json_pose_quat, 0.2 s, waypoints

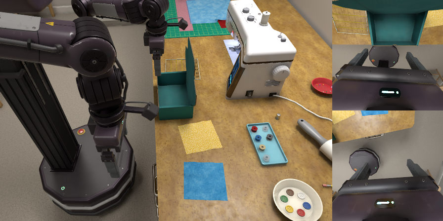R 371 -449 982, 0 0 -100, 0 -100 0, 110. L 443 -25 929, 0 0 -100, 0 -100 0, 110. Base. Camera 506 -796 1484, -4 69 -72, 100 3 -3
{"right": {"position": [0.371, -0.449, 0.982], "rotation": [0.001, -1.000, 0.000, 0.001], "gripper": 0.110}, "left": {"position": [0.443, -0.025, 0.929], "rotation": [0.001, -1.000, 0.000, 0.001], "gripper": 0.110}, "base": [0.000, 0.000, 0.000]}

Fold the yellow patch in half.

{"right": {"position": [0.372, -0.448, 0.982], "rotation": [0.000, -1.000, 0.000, 0.000]}, "left": {"rotation": [0.000, -1.000, 0.000, 0.001]}, "base": [0.010, -0.042, 0.043]}
